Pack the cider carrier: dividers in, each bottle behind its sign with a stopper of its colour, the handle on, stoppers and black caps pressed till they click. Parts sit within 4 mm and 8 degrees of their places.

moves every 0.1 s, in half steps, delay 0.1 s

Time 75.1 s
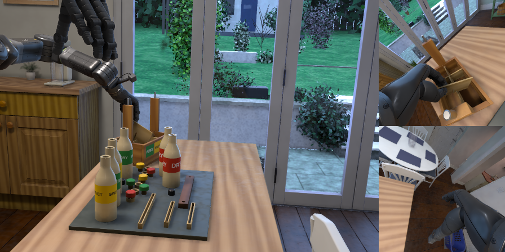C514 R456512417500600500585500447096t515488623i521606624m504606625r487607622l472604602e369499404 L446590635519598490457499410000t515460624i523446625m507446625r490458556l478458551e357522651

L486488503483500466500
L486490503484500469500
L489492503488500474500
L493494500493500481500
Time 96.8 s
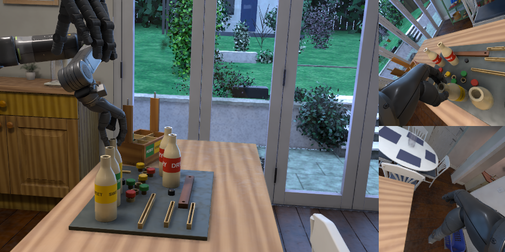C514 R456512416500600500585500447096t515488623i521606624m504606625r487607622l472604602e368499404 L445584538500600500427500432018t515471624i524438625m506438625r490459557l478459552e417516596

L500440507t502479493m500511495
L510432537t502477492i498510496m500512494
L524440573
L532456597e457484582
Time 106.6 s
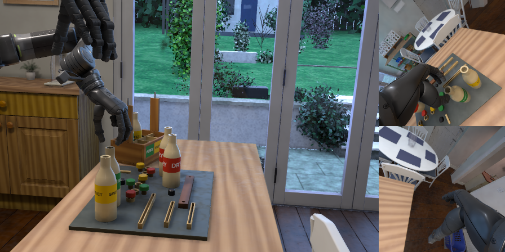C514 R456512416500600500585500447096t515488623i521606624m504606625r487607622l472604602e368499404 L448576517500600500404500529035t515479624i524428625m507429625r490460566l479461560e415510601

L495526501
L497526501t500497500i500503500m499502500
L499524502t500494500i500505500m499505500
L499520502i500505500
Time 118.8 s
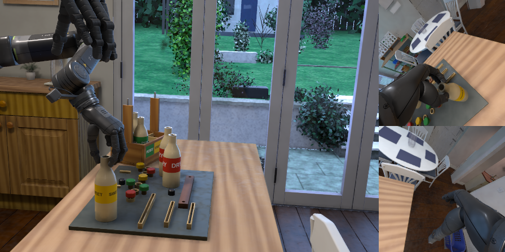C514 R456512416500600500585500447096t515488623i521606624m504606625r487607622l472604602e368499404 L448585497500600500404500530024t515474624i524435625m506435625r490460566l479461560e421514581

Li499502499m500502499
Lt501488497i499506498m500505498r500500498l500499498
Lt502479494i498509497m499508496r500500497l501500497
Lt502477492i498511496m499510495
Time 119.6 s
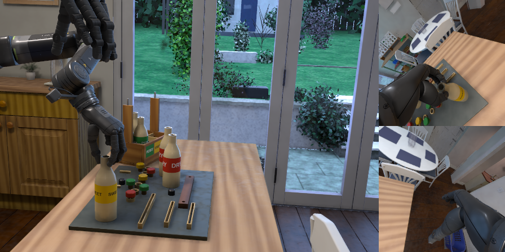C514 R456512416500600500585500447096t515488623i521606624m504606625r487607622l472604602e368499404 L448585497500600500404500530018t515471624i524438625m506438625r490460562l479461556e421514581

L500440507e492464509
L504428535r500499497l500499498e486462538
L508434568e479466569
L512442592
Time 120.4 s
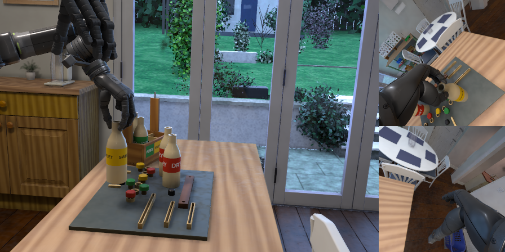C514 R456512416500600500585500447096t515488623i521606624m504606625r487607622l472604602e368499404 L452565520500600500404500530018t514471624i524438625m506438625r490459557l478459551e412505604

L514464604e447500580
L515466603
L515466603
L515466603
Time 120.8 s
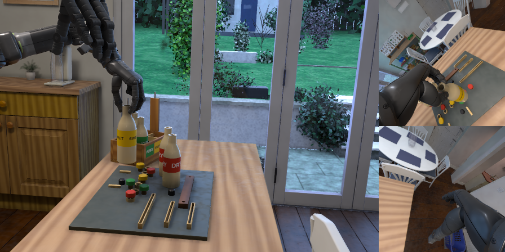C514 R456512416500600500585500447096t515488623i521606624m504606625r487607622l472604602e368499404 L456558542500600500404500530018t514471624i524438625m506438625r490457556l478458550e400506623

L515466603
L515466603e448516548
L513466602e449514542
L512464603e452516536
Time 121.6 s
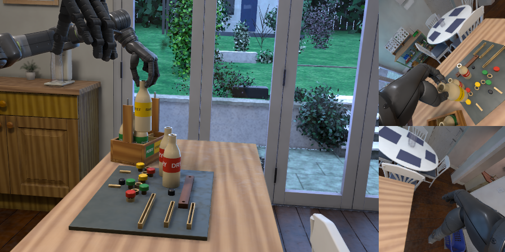C514 R456512417500600500585500447096t515488623i521606624m504606625r487607622l472604602e369499404 L462545587500600500404500529018t514471624i524438625m506438625r490457556l478458550e379513642

L503464603
L500464600
L497468601
L495482600
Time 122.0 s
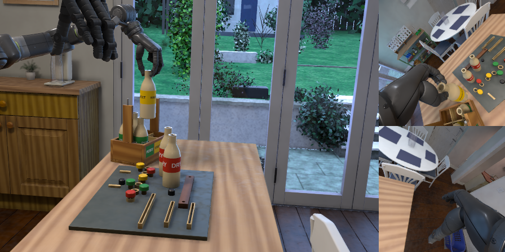C514 R456512417500600500585500447096t515488623i521606624m504606625r487607622l472604602e369499404 L463539610500600500404500529018t514471624i524438625m506438625r490457556l478458550e373517646

L493502601
L494538583
L495570562
L495590539
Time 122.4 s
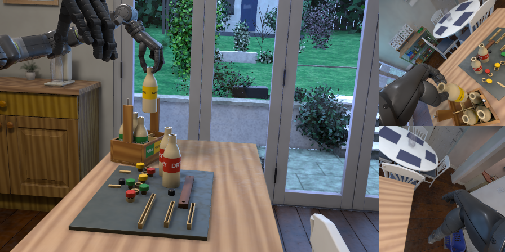C514 R456512417500600500585500447096t515488623i521606624m504606625r487607622l472604602e369499404 L463539629500600500404500530018t514471624i524438625m506438625r490457556l478458550e369520648

L496592521
L496574507
L496550500
L497524498
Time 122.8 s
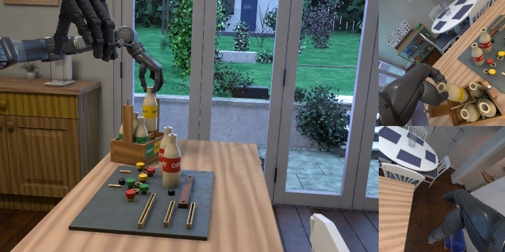C514 R456512417500600500585500447096t515488623i521606624m504606625r487607622l472604602e369499404 L463560637499600500404499530018t514471624i524438625m506438625r490457556l478458550e364524650

hold
hold
hold
hold
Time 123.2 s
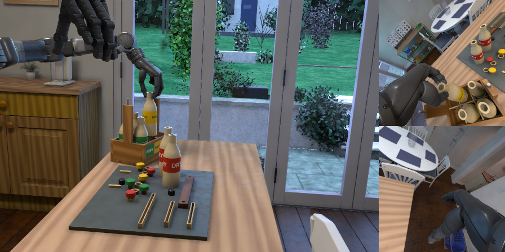C514 R456512417500600500585500447096t515488623i521606624m504606625r487607622l472604602e369499404 L462564637500600500404500530018t514471624i524438625m506438625r490457556l478458550e363525650

L498494496
L497492493
hold
hold
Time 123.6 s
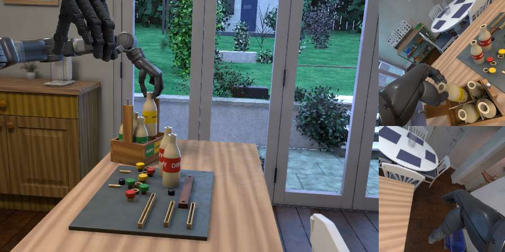C514 R456512417500600500585500447096t515488623i521606624m504606625r487607622l472604602e369499404 L462563637500600500404500529018t514471624i524438625m506438625r490457556l478458550e363525650

hold
L497502498498500499500
L496508500499498497500
L496514500
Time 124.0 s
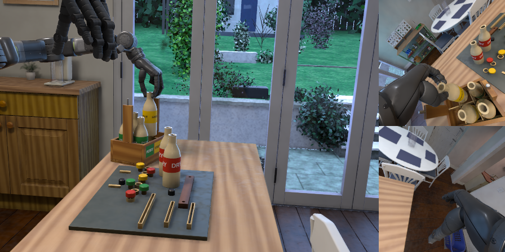C514 R456512417500600500585500447096t515488623i521606624m504606625r487607622l472604602e369499404 L462563636500600500404500530018t514471624i524438625m506438625r490457556l478458550e363525650

L497516498t504477492
L497518498
L498516499
L498508499
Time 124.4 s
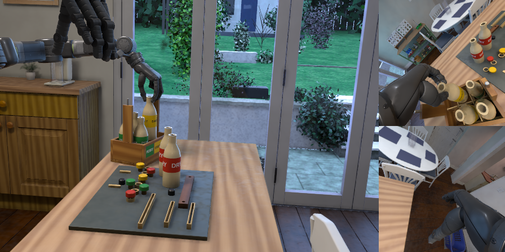C514 R456512417500600500585500447096t515488623i521606624m504606625r487607622l472604602e369499404 L462568636501600500404501529018t515471624i524438625m506438625r490457556l478458550e362526650

hold
hold
hold
L497510498500502500500
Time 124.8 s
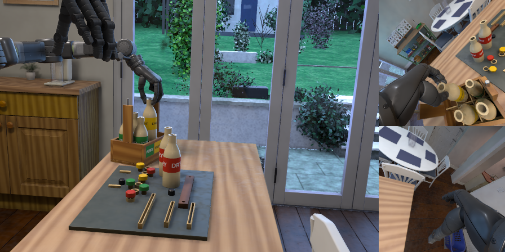C514 R456512417500600500585500447096t515488623i521606624m504606625r487607622l472604602e369499404 L462570636501600500404501529018t515471624i524438625m506438625r490457556l478458550e362526650

L497528498499502502500
L498546499
L498552499
L497548498
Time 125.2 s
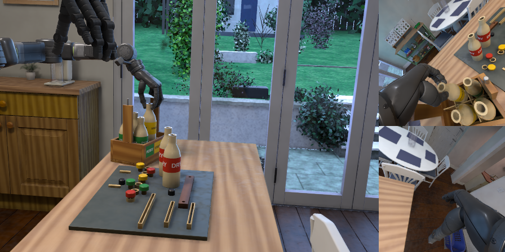C514 R456512417500600500585500447096t515488623i521606624m504606625r487607622l472604602e369499404 L462576636500600499404500530018t515471624i524438625m506438625r490457556l478458550e362526650

L497540498t502483495i498510497m500508497
L497524498t501494499i499503499m500503499
L497512498t500501500i500499500m500499500
L497506498t500501500i500499500m500499500
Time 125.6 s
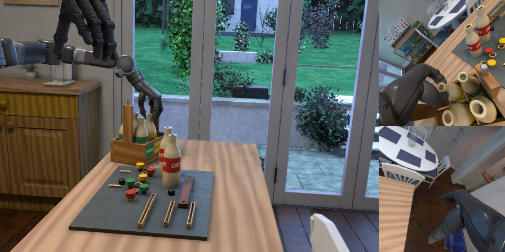C514 R456512417500600500585500447096t515488623i521606624m504606625r487607622l472604602e369499404 L462585636500600499404500530019t515471624i524438626m506438625r490457556l478458550e363527650

Lt500501500i500498500m500498500
Lt500502500i500497500m500497500
Lt500504500i500496500m500496500
hold
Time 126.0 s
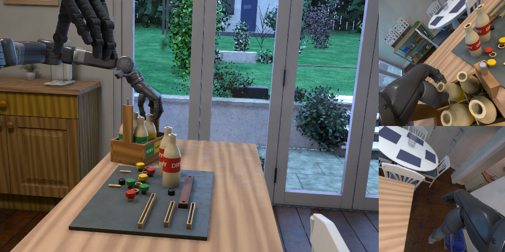C514 R456512417500600500585500447096t515488623i521606624m504606625r487607622l472604602e369499404 L462586636500600499404500530023t515474624i524436626m506436625r490457556l478458550e363527650

Lt500501500i500497500m500497500r500501502l500501502
L498480499t500502500i500495500m500495500r500501504l500501503
L498454499r501503505l501502506
L506442478496492500500r500501506l501501503
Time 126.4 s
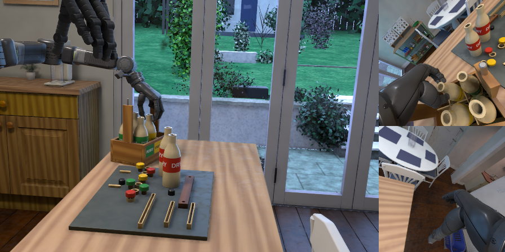C514 R456512417500600500585500447096t515488623i521606624m504606625r487607622l472604602e369499404 L462585636500600499404500530030t515477624i524431626m506431625r490458558l478459552e363527650

L520452444491478499500
L530468415488468500500m501500500r500500504l500500502
L534480406488464500500r500500502
L536486405487464499500r500500502
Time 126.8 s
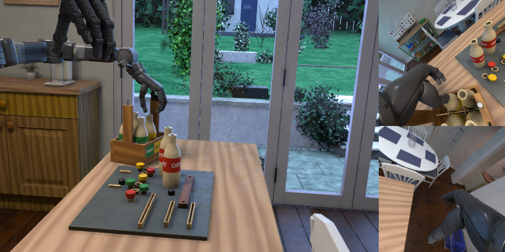C514 R456512417500600500585500447096t515488623i521606624m504606625r487607622l472604602e369499404 L466576626500600494401501516035t515478624i524428626m506428625r490459563l478460556e366526649

L536490405487466499500r500500502l500500502
Re502500501 L534492406487466499500e556480473
L532494405487464499500
L533494408487464499500l501500501
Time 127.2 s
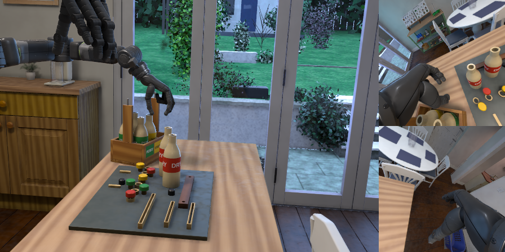C514 R456512417500600500585500447096t515488623i521606624m504606625r487607622l472604602e369499404 L474574606503599485400502490035t515478624i524428626m507428625r490460566l478460558e377523644

L531500407487466499500
L527502421488470500500l501501501
L519508441491478499500
L511508467494486499500
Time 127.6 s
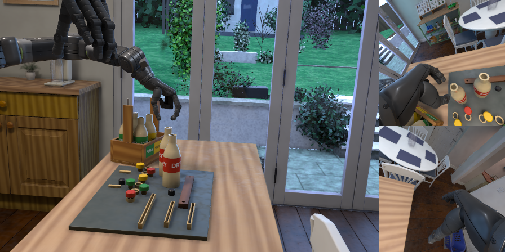C514 R456512417500600500585500447096t515488623i521606624m504606625r487607622l472604602e369499404 L481574588508597478405501469035t515478624i524428626m507428625r490460566l479460559e390520636

hold
L497498498
hold
hold
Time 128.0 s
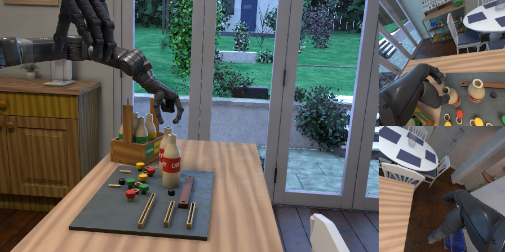C514 R456512417500600500585500447096t515488623i521606624m504606625r487607622l472604602e369499404 L483576582510596476408500461035t515478624i524428626m507428625r490460566l479461560e393520634

hold
hold
L498498499
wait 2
L498508499
L498520499503500499500
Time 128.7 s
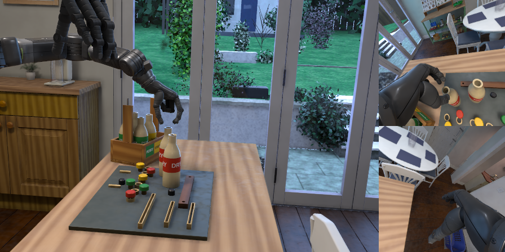C514 R456512417500600500585500447096t515488623i521606624m504606625r487607622l472604602e369499404 L483576582510596476408500461035t515478624i524428626m507428625r490460566l479461560e393521634

L497526501
L497526501500500500500t500497500i500504500m500503500
L498524499t500495500i500506500m500505500e504498498
L498520499i500506500m500505500e506500494
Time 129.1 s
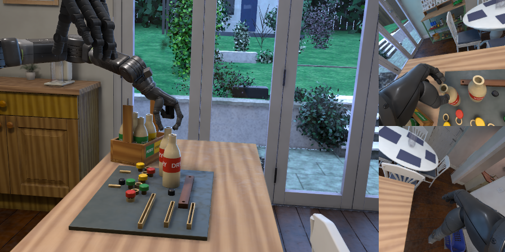C514 R456512417500600500585500447096t515488623i521606624m504606625r487607622l472604602e369499404 L483582582510597476408500461032t515477624i524430626m507430625r490460566l479461560e394522633

L498510499t500496500i500506500m500505500
L497502501t500496500i500506500m500505500
Lt500499500i500506500m500505500
Lt500501500i500506500m500505500
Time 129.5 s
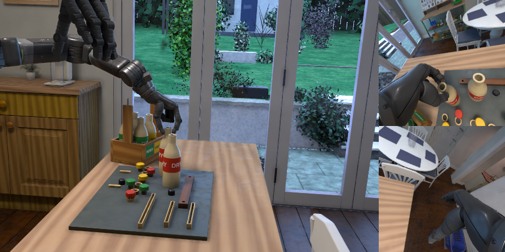C514 R456512417500600500585500447096t515488623i521606624m504606625r487607622l472604602e368499404 L483585582510597476408500461022t515473624i524437626m507436626r490460566l479461560e394522633

Lt500494499i499503499m499502499r500500499
Lt501484495i499506497m499505497r500500497l500500498
Lt502474492i498509496m499508496
Lt503475491i498511496m500510495r500500497l501500497
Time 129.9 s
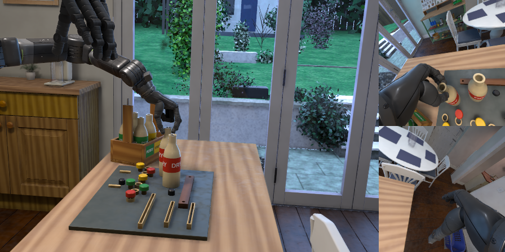C514 R456512417500600500585500447096t515488623i521606624m504606625r487607622l472604602e368499404 L483585583510597476408500461019t515472624i524439625m506437625r490460565l479461559e394522633

Lt502477492i498512496m500512495r500500497l501499497
Lr500500497
L498492499r500500497l500500498
L498466499r500500497l500500498
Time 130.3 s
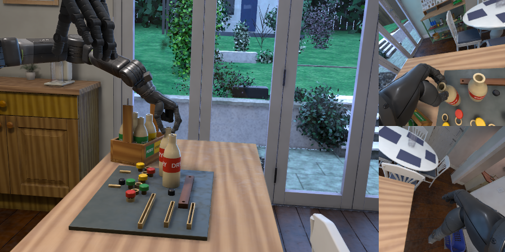C514 R456512417500600500585500447096t515488623i521606624m504606625r487607622l472604602e368499404 L483585583510597476408500461017t515470624i524440625m507437625r490460561l479460555e394522633

L498434499500498500500
L496406502500486500500r500499497l500499498
L493388508500474500500
L492386521500468500500e499458495
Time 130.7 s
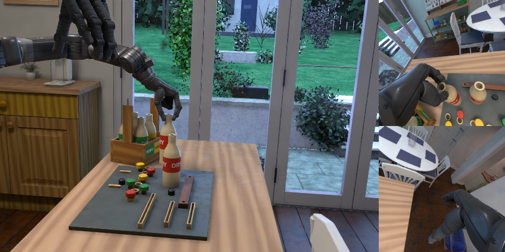C514 R456512417500600500585500447096t515488623i521606624m504606625r487607622l472604602e368499404 L483571583512597477411500455017t515471624i524440625m507437625r490459558l479460553e393519633

L490394536500466500500r499499498l500499498
L485408559500466500500
L481422577500466500500
L478444594500464500500r500498499
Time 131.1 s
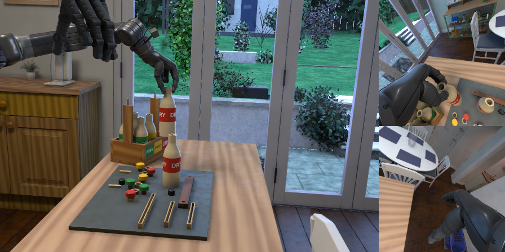C514 R456512416500600500585500447096t515488623i521606624m504606625r487607622l472604602e368499404 L481550593517597480425500434017t515470624i524440625m507437625r490458556l478459551e391512634

L477460600500464500500
L471470602502466501500
L466470599502466501500
L460470597500466500500e466502521
